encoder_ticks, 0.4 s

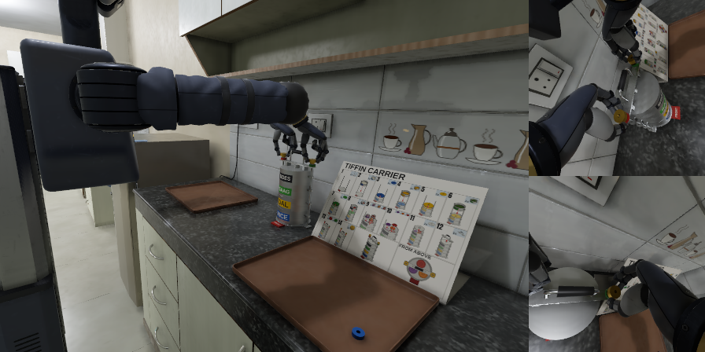R joints 91 15 -88 66 54 -88 81, 703 -108 269, 0 -1 -100, 86 -51 0, 22, tips 15 29 124, 24 67 125, 5 65 125, -10 43 56, -22 42 51. L joints 86 16 -76 52 92 -63 -22, 707 49 269, 0 0 -100, -59 81 0, 22, tips 16 -27 124, 25 -66 125, 7 -64 124, -10 -42 56, -22 -42 51. Torso joints 799. Base. Camera -25 -743 426, 61 76 -23, 78 -62 4
3088,2221,1050,2796,2657,1050,2972,22,15,29,124,24,67,125,5,65,125,-10,43,56,-22,42,51,3030,2233,1187,2637,3093,1327,1802,22,16,-27,124,25,-66,125,7,-64,124,-10,-42,56,-22,-42,51,799,0,0,2048

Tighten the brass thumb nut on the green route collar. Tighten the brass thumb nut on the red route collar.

3051,2342,1109,2868,2788,1299,2476,24,15,27,124,24,66,125,5,67,125,-10,42,57,-21,42,51,3035,2256,1154,2707,3021,1362,1978,26,16,-26,124,24,-68,125,7,-67,125,-10,-41,59,-22,-41,52,802,0,0,2048
